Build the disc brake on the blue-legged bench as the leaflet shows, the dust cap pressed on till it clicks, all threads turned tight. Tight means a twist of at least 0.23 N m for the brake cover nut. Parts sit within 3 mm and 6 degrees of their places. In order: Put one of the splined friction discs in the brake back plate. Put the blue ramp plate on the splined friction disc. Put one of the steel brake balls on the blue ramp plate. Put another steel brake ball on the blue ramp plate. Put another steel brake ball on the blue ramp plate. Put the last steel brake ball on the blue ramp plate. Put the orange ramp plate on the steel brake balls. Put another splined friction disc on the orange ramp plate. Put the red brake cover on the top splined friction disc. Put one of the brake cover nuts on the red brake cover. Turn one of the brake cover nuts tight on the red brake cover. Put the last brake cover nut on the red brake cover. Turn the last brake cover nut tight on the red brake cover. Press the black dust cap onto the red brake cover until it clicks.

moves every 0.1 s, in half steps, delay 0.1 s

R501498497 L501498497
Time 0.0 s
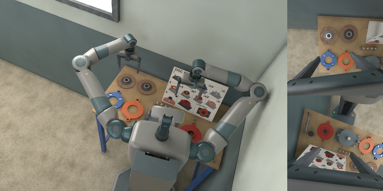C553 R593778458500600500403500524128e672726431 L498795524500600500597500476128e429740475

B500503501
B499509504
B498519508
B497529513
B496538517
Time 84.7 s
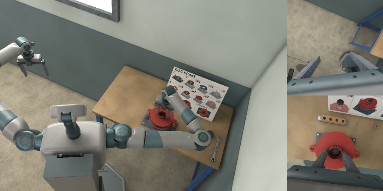C553 R561831453500600499591500458059e601773379 L343795500500600500600500508128e293740432

R498504497
R498504497
R498502497
hold
hold
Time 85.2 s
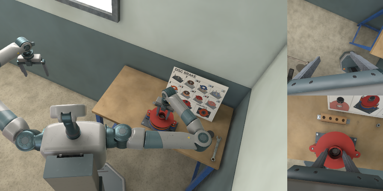C553 R561834452499600500590500457059e601772378 L343795500500600500600500508128e293740432

R497492499
hold
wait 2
R498502497
R498512497
R498516497
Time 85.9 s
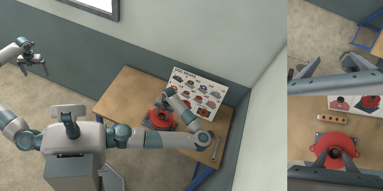C553 R561835453499600500591500458059e601772378 L343795500500600500600500508128e293740432

R498512497
R496504497
hold
R495496498
hold
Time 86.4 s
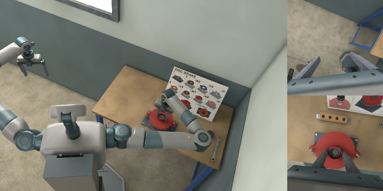C553 R561837452499600500590501457059e601772377 L343795500500600500600500508128e293740432

hold
R496504497498500501513
hold
hold
hold
hold
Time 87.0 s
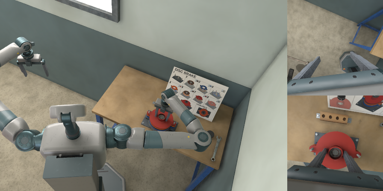C553 R560838453499600499591501457072e601772378 L343795500500600500600500508128e293740432

hold
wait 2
R499474498
R504452495500500500496
R535440485502498499500e500506479
R573446471502496499491
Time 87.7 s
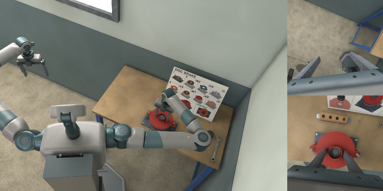C553 R561836452499600499590501457072e601772378 L343795500500600500600500508128e293740432

R609462458
R629476449500496500496
R639486446499494498500e488502417
R641492445499494498495e487502427
R641496445499494498500e487506436
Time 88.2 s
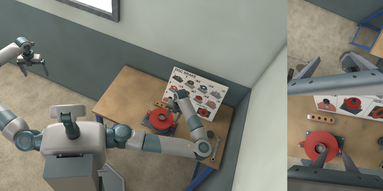C553 R581828445499600500592501460059e600773363 L343795500500600500600500508128e293740432

R641498445499494498495
R643498444
R643498444501494497495e490500462
R643498444501494497500e493500474
R643498444501494497496e495502482
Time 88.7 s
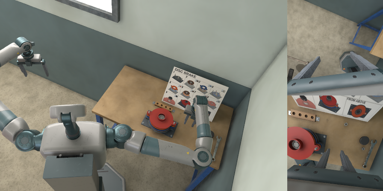C553 R609828435499600499593501464044e597773352 L343795500500600500600500508128e293740432

R644500446e499496498
R644504446501494497495e503498505
R641510445e504496516
R634520449500494496500e508500523
R601544460
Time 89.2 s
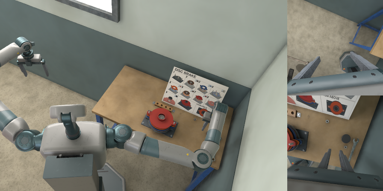C553 R638829424499600500594501467035e597773350 L343795500500600500600500508128e293740432

R563564477
R530574488
R510568494
R503544496
hold
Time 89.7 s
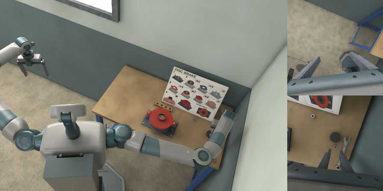C553 R651841419500600500595500469035e598774353 L343795500500600500600500508128e293740432

R499506498
R499500498500500500500
hold
hold
R498516501
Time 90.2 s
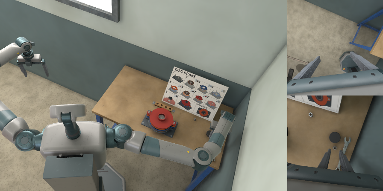C553 R651844419500600500595500469035e598775353 L343795500500600500600500508128e293740432

R498534501e501514506
R499556503
R499568503
R498564501
R497554499
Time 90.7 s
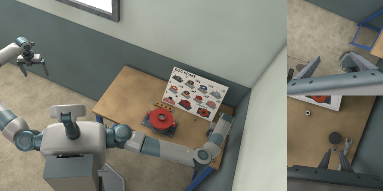C553 R651853420500600499595500469035e598777354 L343795500500600500600500508128e293740432

R499534498
R499520498
R499508498
hold
hold
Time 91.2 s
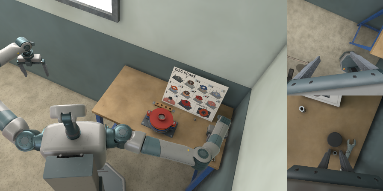C553 R651859420500600499595500469035e598777355 L343795500500600500600500508128e293740432

R499498498500500500477
hold
hold
hold
hold
hold
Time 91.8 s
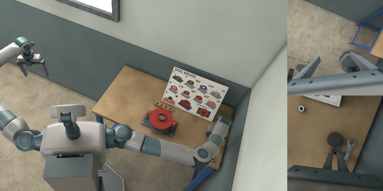C553 R651859420500600499595500469016e598777355 L343795500500600500600500508128e293740432

R498474497
R498448497e499496494
R498414497e497494490
R495388498500496500500
R478380505500478500500
R460388511500458500500
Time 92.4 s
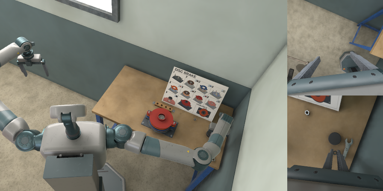C553 R651849420500600500595500469016e598776353 L343795500500600500600500508128e293740432

R441412517500438500500e498488488
R429436521500424500500
R423458522498418501500
R421470523499416503500
R421480523499414503500e498502492
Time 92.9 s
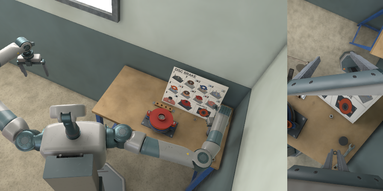C553 R639831424501600500599499515016e597773350 L343795500500600500600500508128e293740432

R421486523501414502500e498506492
R419490522501414502500e498506497
R420492524501414502500e500502500
R420494524499414503500e501504502
R420494524500414500500
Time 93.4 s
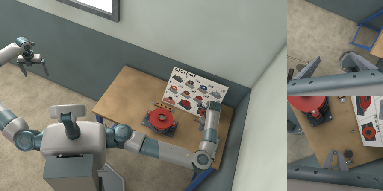C553 R624829429501600500573499568016e597774349 L343795500500600500600500508128e293740432

R420496524500414500500
R420496524500414500500
R421498523499416503500e505502513
R421498523499416503500e506506519
R421498523499414503500e506506519
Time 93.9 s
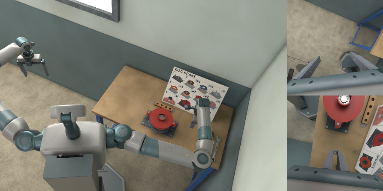C553 R610829434501600500528500596016e597773350 L343795500500600500600500508128e293740432

R420498524500414500500e507504526
R420498524500414500500e508502527
R419498522500414500500e508502530
R423498522501416502500e507502533
R427500520501422502500e508502535
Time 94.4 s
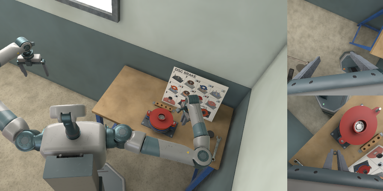C553 R594829439501600500470500595016e598774354 L343795500500600500600500508128e293740432

R441506517499438503500
R457512510500456500500
R475514505
R489512501500488500500
R495508498
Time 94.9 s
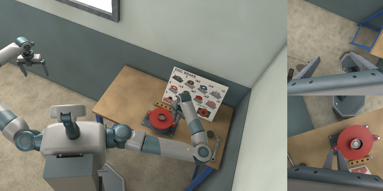C553 R583831442500600500434500575016e599774359 L343795500500600500600500508128e293740432

hold
R499502498
R499502498
hold
hold
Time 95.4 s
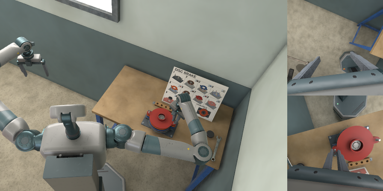C553 R583832442500600500433500574016e599774359 L343795500500600500600500508128e293740432

hold
hold
R497502495
R496506493
R496510493
R497510495
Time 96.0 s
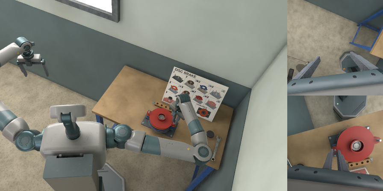C553 R583834442500600500433500574016e599774359 L343795500500600500600500508128e293740432

R498512497
R498514497
R498514497
R499514498
R499510498
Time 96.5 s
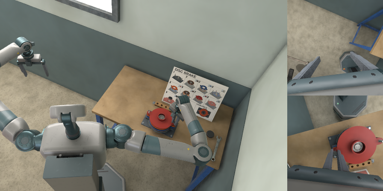C553 R583836442500600500433500574016e599774358 L343795500500600500600500508128e293740432

hold
hold
R499498498
hold
hold
hold
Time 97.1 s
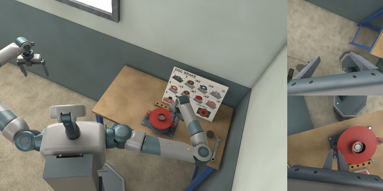C553 R583837442500600500433500574016e599774358 L343795500500600500600500508128e293740432

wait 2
R499498498500500500490
hold
R499500498500502500500
R497500499500532500500
R498500501500576500500
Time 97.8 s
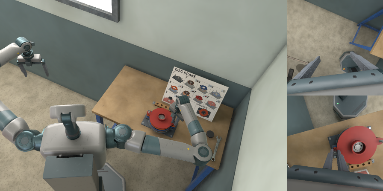C553 R583837442500600500434500575016e599774358 L343795500500600500600500508128e293740432

R497500502500614500500e502498508
R497500502500636500500
R497500504500644500500e502500508
R499500503500648500500
R499500503500648500500e502502508
